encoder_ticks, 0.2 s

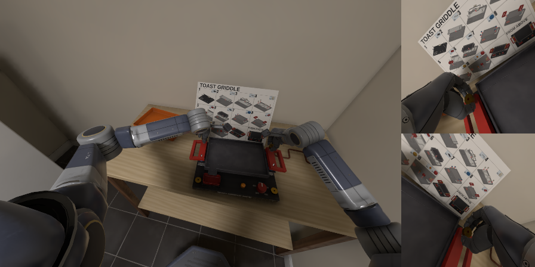R joints 44 57 -68 89 34 -74 29, 597 -211 114, 4 -3 -100, 100 6 4, 19, tips 15 31 124, 21 64 125, 4 65 125, -13 60 121, -28 62 109. L joints 29 74 -87 89 40 -77 65, 580 99 115, 0 2 -100, -100 -6 -1, 19, tips 15 -30 124, 21 -63 125, 4 -64 125, -13 -58 122, -27 -60 110. Torso joints 624. Base. Camera 114 17 627, 69 15 -71, 21 -98 0
2546,2697,1276,3064,2440,1203,2377,19,15,31,124,21,64,125,4,65,125,-13,60,121,-28,62,109,2380,2893,1063,3057,2503,1174,2784,19,15,-30,124,21,-63,125,4,-64,125,-13,-58,122,-27,-60,110,624,0,0,2048

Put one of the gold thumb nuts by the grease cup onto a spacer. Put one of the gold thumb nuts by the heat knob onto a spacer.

2547,2686,1271,3059,2431,1214,2376,4,16,42,120,21,57,123,4,61,124,-13,61,121,-28,62,109,2381,2882,1056,3053,2493,1183,2786,4,15,-38,122,21,-57,124,4,-61,124,-13,-58,122,-27,-60,110,624,0,0,2048
